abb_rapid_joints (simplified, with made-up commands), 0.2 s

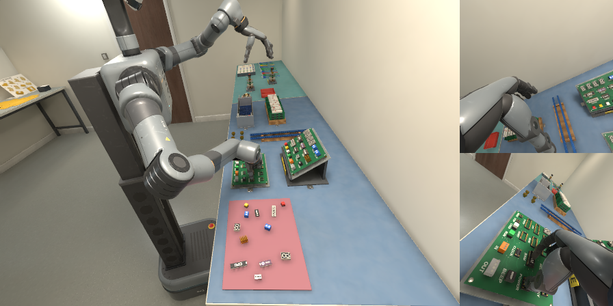R joints 12 67 -53 121 57 -33 -14, 412 -158 893, 1 4 -100, 45 89 4, 23, tips 17 17 124, 26 69 123, 6 44 74, -13 40 66. L joints 74 60 -45 123 65 -98 71, 548 96 1323, 0 0 -100, -100 0 0, 96, tips 17 13 122, 29 -106 123, 6 -107 125, -18 -107 121. Torso joints 803. Base. Camera 221 -877 1509, 11 82 -56, 97 -22 -12
T_ROB_R: MoveAbsJ [11.6,66.7,-53.0,121.5,56.9,-33.1,-13.8], v10, fine, tool0;
T_ROB_R: g_MoveTo 23.1;
T_ROB_R: Set_thumb [16.8,17.0,123.7];
T_ROB_R: Set_index [25.6,69.0,122.8];
T_ROB_R: Set_middle [5.6,44.1,74.4];
T_ROB_R: Set_ring [-13.1,40.0,66.5];
T_ROB_L: MoveAbsJ [73.7,60.0,-45.3,122.9,65.4,-97.8,71.3], v10, fine, tool0;
T_ROB_L: g_MoveTo 96.0;
T_ROB_L: Set_thumb [16.9,12.7,122.0];
T_ROB_L: Set_index [29.1,-106.0,123.5];
T_ROB_L: Set_middle [5.6,-106.9,124.6];
T_ROB_L: Set_ring [-18.0,-107.0,121.0];
Set_torso [803.3];
Set_base [0.0,0.0,0.0];

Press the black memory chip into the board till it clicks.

T_ROB_R: MoveAbsJ [11.7,66.5,-53.3,121.3,55.3,-35.1,-12.6], v40, fine, tool0;
T_ROB_R: g_MoveTo 29.6;
T_ROB_R: Set_index [26.6,81.8,126.2];
T_ROB_R: Set_middle [5.6,44.1,73.9];
T_ROB_R: Set_ring [-13.2,40.0,66.0];
T_ROB_L: MoveAbsJ [74.0,59.7,-45.5,122.2,65.4,-97.8,70.9], v20, fine, tool0;
Set_torso [802.2];
